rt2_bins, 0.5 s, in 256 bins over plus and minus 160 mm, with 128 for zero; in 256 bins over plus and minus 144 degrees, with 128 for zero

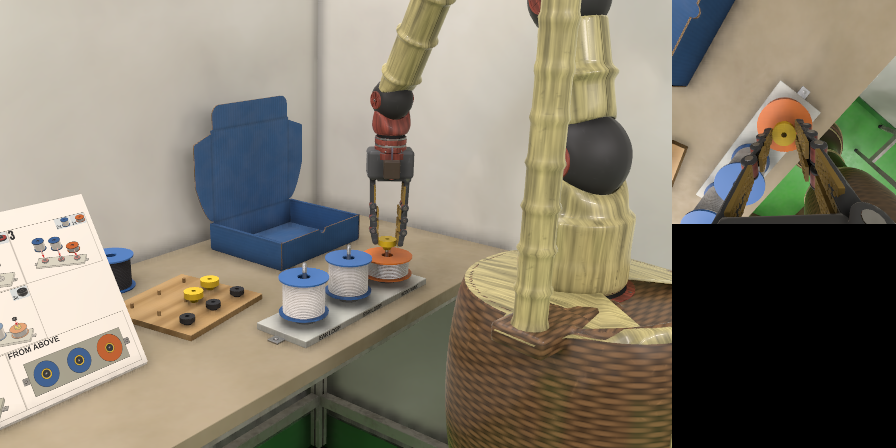R 509 -88 117, 0 0 -100, -63 -77 0, 36. Base. Camera -512 947 596, 72 -63 -30, -66 -76 1

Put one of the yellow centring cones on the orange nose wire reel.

0 128 128 111 128 128 128 207 128 128 128
